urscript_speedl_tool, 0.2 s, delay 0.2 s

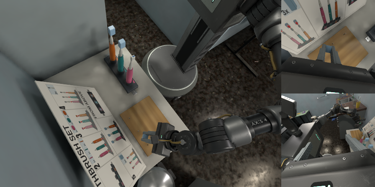R 77 212 689, 68 35 -64, -69 5 -72, 110. L 100 656 53, -56 82 15, 26 0 97, 17. Base. Camera 1500, 11 93 34, 99 -12 0

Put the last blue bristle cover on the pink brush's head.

speedl(in_tool([0.000, 0.000, 0.000, 0.00, 0.00, 0.00]), a=5) # right
rq_move(0) # right
speedl(in_tool([0.102, 0.128, -0.069, 0.22, 0.00, -0.32]), a=5) # left
rq_move(255) # left
set_base([0.000, 0.000, 0.00])
